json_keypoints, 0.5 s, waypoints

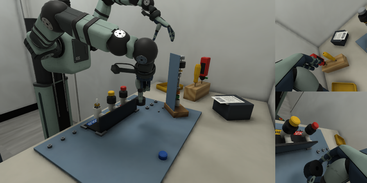R 559 -287 128, 1 0 -100, -19 98 0, 21, tips 13 16 105, 13 61 105, 5 37 57, -9 35 50. L 571 114 319, 0 0 -100, -100 0 0, 81, tips 13 10 103, 18 -89 104, 3 -89 105, -11 -90 102. Base. Camera 691 -817 352, -25 91 -34, 96 27 2
{"right": {"points": [558.2, -287.2, 247.9, 562.7, -307.3, 127.9, 555.1, -267.2, 127.9], "thumb": [12.6, 15.5, 104.5], "index": [12.9, 61.0, 105.0], "middle": [5.3, 36.9, 56.5], "ring": [-8.7, 34.7, 49.6]}, "left": {"points": [571.2, 113.9, 438.6, 520.5, 113.9, 318.7, 621.1, 114.0, 318.4], "thumb": [12.6, 10.3, 103.3], "index": [17.8, -89.0, 104.3], "middle": [3.3, -89.5, 105.3], "ring": [-10.6, -90.1, 102.1]}, "base": [0.0, 0.0, 0.000]}

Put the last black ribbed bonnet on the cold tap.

{"right": {"points": [525.9, -297.5, 258.0, 532.9, -308.3, 138.0, 519.0, -286.3, 138.0], "thumb": [12.8, 20.9, 103.7], "index": [13.3, 56.3, 104.2], "middle": [5.3, 36.8, 56.1], "ring": [-8.7, 34.2, 49.9]}, "left": {"points": [571.0, 114.1, 438.6, 520.4, 114.0, 318.7, 621.0, 114.0, 318.5]}}
